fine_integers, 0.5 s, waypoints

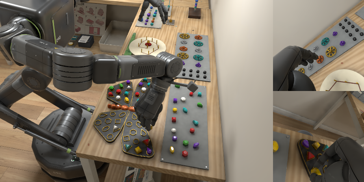R 532 -292 834, 0 0 -100, -43 -90 0, 3, tips 15 33 124, 16 58 126, 7 44 67, -10 41 59, -22 40 54. L 449 231 961, 0 0 -100, -100 0 0, 96, tips 15 12 123, 21 -106 124, 4 -106 125, -13 -107 122, -28 -104 102. Base. Camera 583 -776 1467, -15 71 -69, 98 20 0
53184,-29205,83408,30629,-6968,21,287,1511,3342,12431,1572,5842,12593,659,4416,6702,-982,4123,5893,-2168,4023,5365,44862,23106,96061,22199,-22191,-22,9600,1508,1201,12308,2108,-10566,12423,400,-10619,12530,-1251,-10690,12154,-2812,-10437,10222,0,0,0

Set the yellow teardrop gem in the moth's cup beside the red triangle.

50772,-30099,81360,28259,-13656,38,0,1617,4108,12250,1690,5081,12370,652,4407,6678,-987,4135,5873,-2108,4039,5428,44869,23081,96108,22204,-22193,-13,9600,1508,1201,12308,2108,-10566,12423,400,-10620,12530,-1251,-10690,12154,-2812,-10438,10222,-3,-7,4
